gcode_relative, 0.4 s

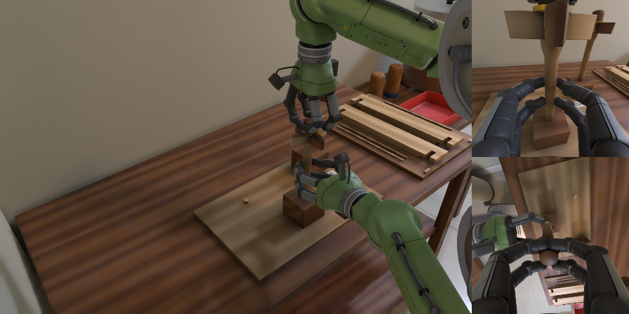R 467 140 1033, 0 0 -100, 100 3 0, 0, tips 19 -9 130, 18 5 130, -18 9 131, -18 -13 130. L 459 140 926, 98 0 -21, -1 -100 0, 12, tips 19 14 146, 18 -14 146, -18 -14 146, -18 13 146. Base. Camera -97 543 1466, 74 -31 -59, -42 -91 -5

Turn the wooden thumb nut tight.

T1 G91 G1 X-0.3 Y-1.3 Z-0.8 A-0.1 B0.0 C-44.7 S0.0
T2 G91 G1 X0.0 Y0.0 Z0.0 A0.0 B0.0 C0.0 S0.0
